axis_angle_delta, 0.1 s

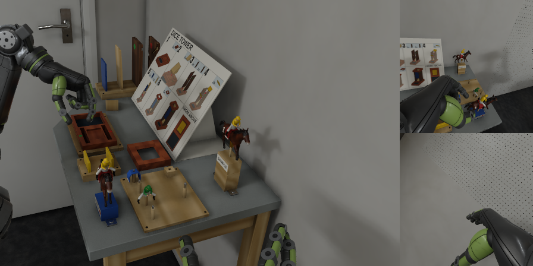R 414 26 309, 23 96 14, 90 -26 34, 96, tips 15 -12 123, 21 106 124, 4 106 125, -13 107 122, -28 104 102. L 181 492 217, 19 -64 -75, -96 -28 0, 17, tips 15 -24 124, 16 -69 125, 7 -44 74, -10 -40 66, -21 -39 60. Camera 291 -293 655, 18 84 -51, 98 -15 10

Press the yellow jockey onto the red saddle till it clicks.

done
